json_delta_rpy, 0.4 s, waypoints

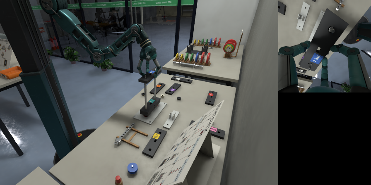R 536 -204 269, -3 0 -100, -73 68 2, 53, tips 0 -51 152, 23 13 149, -23 13 149. Base. Camera 346 -1011 636, 14 85 -51, 98 -19 -4

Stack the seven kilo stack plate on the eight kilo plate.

{"arm": {"position": {"x": -1.5, "y": 0.3, "z": -124.2}, "rotation": {"roll": -0.1, "pitch": -0.5, "yaw": 0.0}, "grip": 0.26, "thumb": {"thumb_x": 0.0, "thumb_y": 39.2, "thumb_z": -12.0}, "index": {"index_x": -10.0, "index_y": -18.0, "index_z": -8.0}, "middle": {"middle_x": 13.0, "middle_y": -21.0, "middle_z": -10.0}}, "base": {"forward": -0.1, "left": 0.0, "turn_left": 0.0}}
